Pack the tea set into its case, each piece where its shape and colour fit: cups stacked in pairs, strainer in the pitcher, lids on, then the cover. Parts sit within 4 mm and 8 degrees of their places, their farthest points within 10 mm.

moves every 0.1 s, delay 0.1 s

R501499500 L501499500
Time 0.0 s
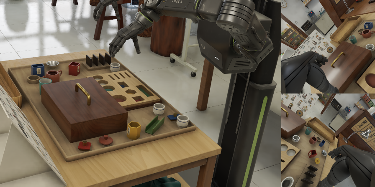C527 R478643697500600500406500467081t513490603i518589604m503590605r489590602l476588586e552579756 L500639596500600500594500534081t513510603i518411604m503410605r489410602l476412586e580586554

hold
Li501500500r500509501l500502501
Lm501500500r500536496l502520506
Li502500500m502500500r502554473l505545497
Lr502543457l506551473
Lr502520462l503532461
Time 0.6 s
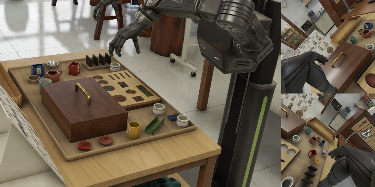C527 R478642697500600500406500467081t513490603i518589604m503590605r489590602l476588586e552579756 L500639596500600500594500534081t513510603i519411604m505410605r490458587l480447589e580586554

Lr501503481l501510471
Ll500500486
Lr500499496l501499495
hold
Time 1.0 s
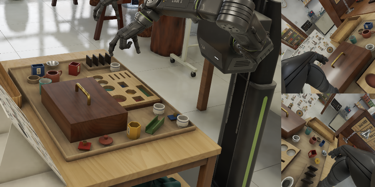C527 R478642697500600500406500467081t513490603i518589604m503590605r489590602l476588586e552579756 L500639596500600500594500534081t513511603i520411604m505410605r492467558l482468552e580586554

Ri501500500r500491501l500498501
Rm501500500r500464495l502480506
Ri502500500m502500500r502447473l505455497
Rr502457456l506449473
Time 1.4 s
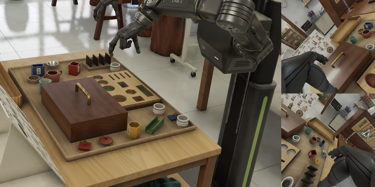C527 R478642697500600500406500467081t513490603i519589604m504590605r489565601l477575591e552579756 L500639596500600500594500534081t513511603i520411604m505410605r492466556l482467550e580586554

Rl503468461
Rl502490471
Rl500500486
Rr500501496l501501495
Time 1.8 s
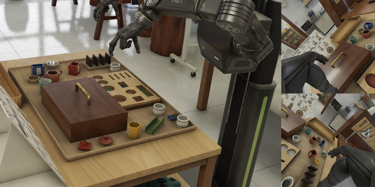C527 R478642697500600500406500467081t513489603i520589604m505590605r491533559l482532554e552579756 L500639596500600500594500534081t513511603i520411604m505410605r492466556l482467550e580586554

hold
R501498504499501501500
R500497510498503501500r500500499
R500495518497505501500
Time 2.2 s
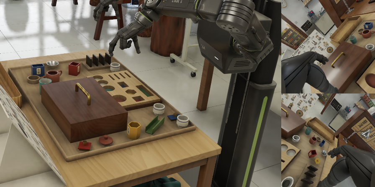C527 R478642698500600500406500467081t513489603i520589604m505590605r491534556l482533550e553579757 L500639596500600500594500534081t513511603i520411604m505410605r492466556l482467550e580586554

R499495527495507501500
R499495533493509502500
R500497538491511502500
R501501540489511501500
